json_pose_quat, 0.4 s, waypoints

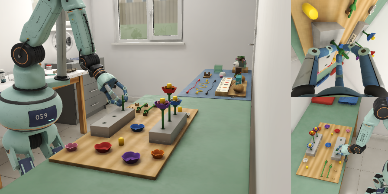R 438 175 96, 75 7 -66, 66 5 75, 22, tips 0 -18 146, 17 8 146, -17 9 146. Base. Camera 1316 -598 406, -67 70 -25, 73 68 -3
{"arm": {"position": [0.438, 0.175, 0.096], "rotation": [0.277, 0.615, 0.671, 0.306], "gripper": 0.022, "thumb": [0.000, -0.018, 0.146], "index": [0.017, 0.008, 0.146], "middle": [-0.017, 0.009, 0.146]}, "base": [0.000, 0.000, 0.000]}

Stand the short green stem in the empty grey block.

{"arm": {"position": [0.437, 0.174, 0.094], "gripper": 0.023, "thumb": [0.000, -0.021, 0.146], "index": [0.018, 0.010, 0.146], "middle": [-0.017, 0.011, 0.146]}}
